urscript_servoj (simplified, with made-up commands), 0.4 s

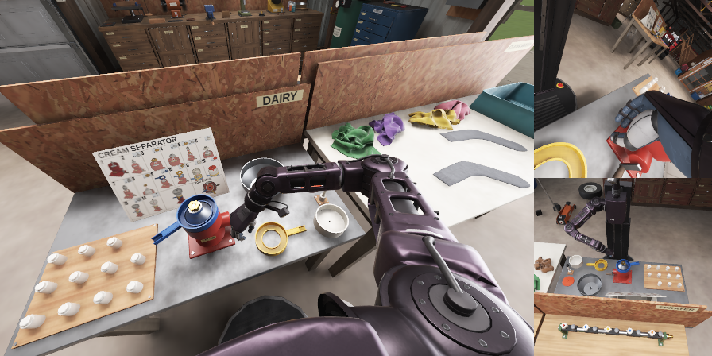R joints 65 43 -90 113 92 -54 -46, 358 -32 146, 1 -1 -100, -31 95 -1, 15, tips 13 26 105, 20 53 105, 5 53 105, -8 34 55, -17 33 50. Torso joints 695. Base. Head -18 50. Camera 124 -26 682, 61 -20 -77, -31 -95 0
servoj([1.1355, 0.7528, -1.5660, 1.9749, 1.6013, -0.9463, -0.8095])
rq_move(208)
set_thumb([0.013, 0.026, 0.105])
set_index([0.020, 0.053, 0.105])
set_middle([0.005, 0.053, 0.105])
set_ring([-0.008, 0.034, 0.055])
set_little([-0.017, 0.033, 0.050])
set_torso([0.695])
set_base([0.000, 0.000, 0.0000])
set_head([-0.3133, 0.8735])

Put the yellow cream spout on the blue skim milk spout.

servoj([0.9629, 0.7844, -1.5917, 1.8300, 1.5806, -0.8265, -1.0043])
rq_move(207)
set_thumb([0.013, 0.025, 0.104])
set_index([0.020, 0.054, 0.105])
set_ring([-0.008, 0.034, 0.056])
set_base([0.000, 0.000, -0.0005])
